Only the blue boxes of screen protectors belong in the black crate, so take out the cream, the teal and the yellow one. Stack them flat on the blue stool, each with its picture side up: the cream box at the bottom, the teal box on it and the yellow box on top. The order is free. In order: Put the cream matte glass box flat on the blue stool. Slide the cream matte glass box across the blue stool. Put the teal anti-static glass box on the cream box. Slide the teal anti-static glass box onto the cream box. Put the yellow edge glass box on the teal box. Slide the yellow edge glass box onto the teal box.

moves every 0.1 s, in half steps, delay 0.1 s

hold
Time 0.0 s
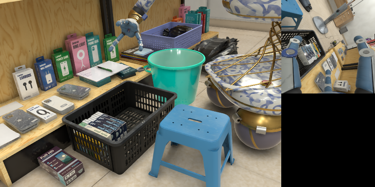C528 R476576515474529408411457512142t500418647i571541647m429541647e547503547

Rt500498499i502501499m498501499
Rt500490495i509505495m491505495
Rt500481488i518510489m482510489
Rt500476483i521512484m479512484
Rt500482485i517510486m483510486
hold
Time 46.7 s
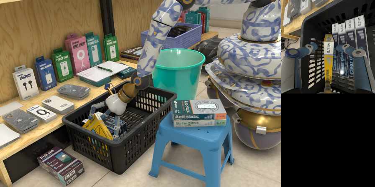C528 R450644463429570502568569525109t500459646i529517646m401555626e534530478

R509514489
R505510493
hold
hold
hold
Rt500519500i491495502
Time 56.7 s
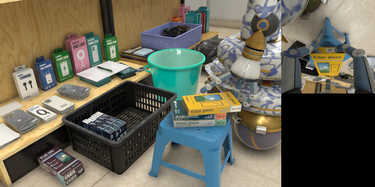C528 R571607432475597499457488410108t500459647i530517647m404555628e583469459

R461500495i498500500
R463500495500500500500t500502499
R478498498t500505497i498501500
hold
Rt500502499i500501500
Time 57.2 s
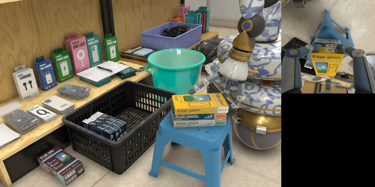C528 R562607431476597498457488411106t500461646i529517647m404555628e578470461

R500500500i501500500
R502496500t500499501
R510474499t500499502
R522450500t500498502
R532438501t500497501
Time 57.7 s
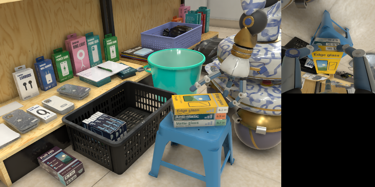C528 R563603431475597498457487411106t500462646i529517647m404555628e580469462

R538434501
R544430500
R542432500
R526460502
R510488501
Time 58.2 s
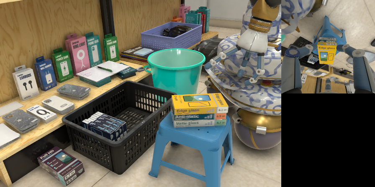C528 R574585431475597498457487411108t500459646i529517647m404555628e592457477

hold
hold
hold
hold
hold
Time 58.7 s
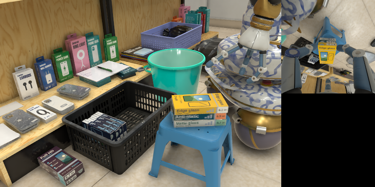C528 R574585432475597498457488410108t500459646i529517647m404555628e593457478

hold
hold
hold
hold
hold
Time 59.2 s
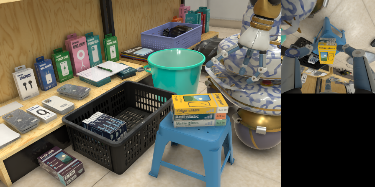C528 R574585432475597498457488411108t500459646i529517647m404555628e593457478

done
